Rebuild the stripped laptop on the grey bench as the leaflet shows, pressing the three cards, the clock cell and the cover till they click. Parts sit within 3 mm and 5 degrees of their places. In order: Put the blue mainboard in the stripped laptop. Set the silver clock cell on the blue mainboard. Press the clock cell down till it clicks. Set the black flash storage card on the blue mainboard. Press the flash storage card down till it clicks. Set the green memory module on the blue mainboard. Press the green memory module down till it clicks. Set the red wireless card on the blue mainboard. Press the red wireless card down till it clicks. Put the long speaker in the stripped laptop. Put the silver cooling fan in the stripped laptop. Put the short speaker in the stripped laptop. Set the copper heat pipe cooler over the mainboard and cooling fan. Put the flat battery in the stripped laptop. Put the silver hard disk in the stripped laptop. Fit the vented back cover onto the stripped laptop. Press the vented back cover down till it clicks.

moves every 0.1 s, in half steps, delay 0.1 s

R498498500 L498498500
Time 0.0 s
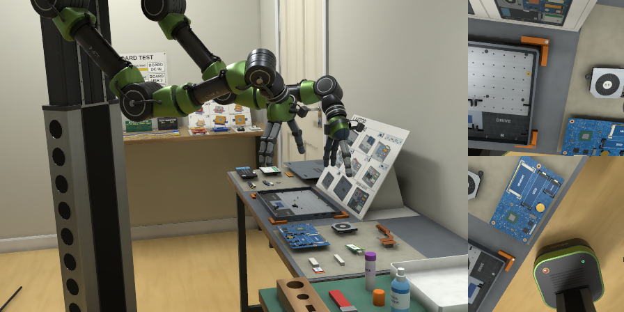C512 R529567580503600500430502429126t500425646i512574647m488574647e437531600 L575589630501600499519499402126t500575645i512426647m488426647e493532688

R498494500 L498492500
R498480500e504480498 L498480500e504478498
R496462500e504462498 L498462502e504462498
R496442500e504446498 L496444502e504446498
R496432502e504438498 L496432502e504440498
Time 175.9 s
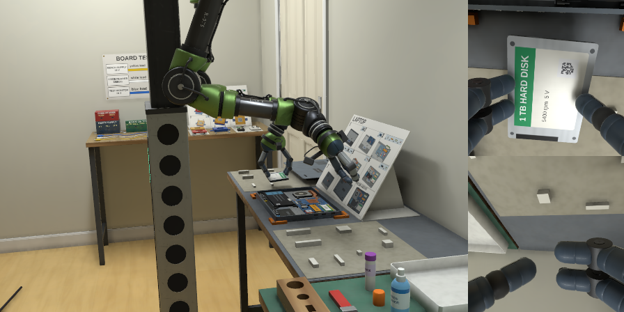C512 R576587579553582479500524597013t500484629i512515631m488515630e463522606 L536613716509600503401510489050t500534645i512466647m488466647e466529716

L508500347496496511500
L508500347496498513500
L508500347498498512500
L510500347
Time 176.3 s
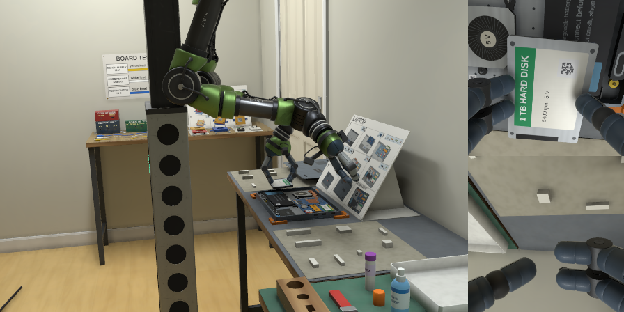C512 R576587580553582479500524597013t500484629i512515631m488515630e463522606 L537613693504600502401504487050t500534645i512466647m488466647e474530719

L510498345499498506500
L508498345
L508498345498496502500
L507500349
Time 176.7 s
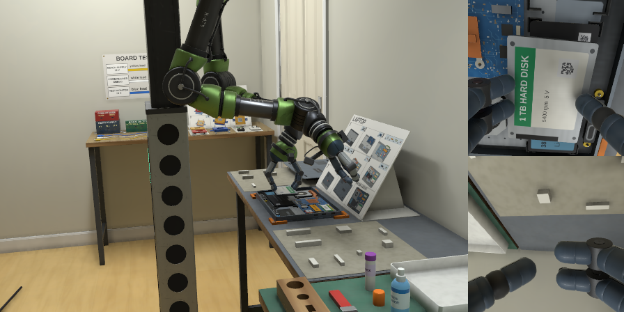C512 R576587579553582479500524597013t500484629i512515631m488515630e463522606 L538613669500600502401501487050t500534645i512466647m488466647e486531715

L508502357
L507512385498496500500
L505520420
L502520456
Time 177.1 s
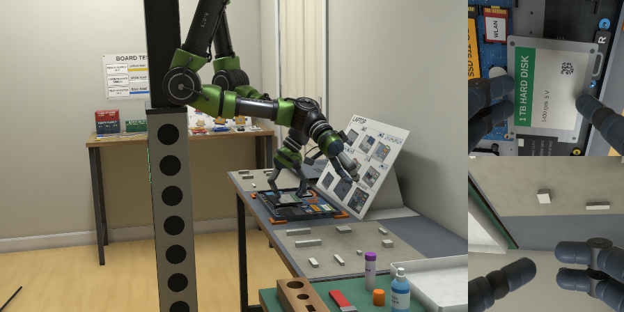C512 R576587579553582480500524597013t500484629i512515631m488515630e463522606 L539614647500600502401501485050t500534645i512466647m488466647e497529704

hold
hold
hold
L498498500498500500500
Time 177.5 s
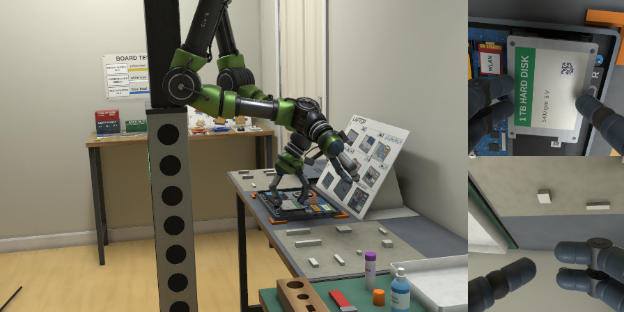C512 R576587579553582480500524597013t500484629i512515631m488515630e463522606 L539617641500600502401501484050t500534645i512466647m488466647e500528700

hold
L500502500
L500512502
L500524502498500500500
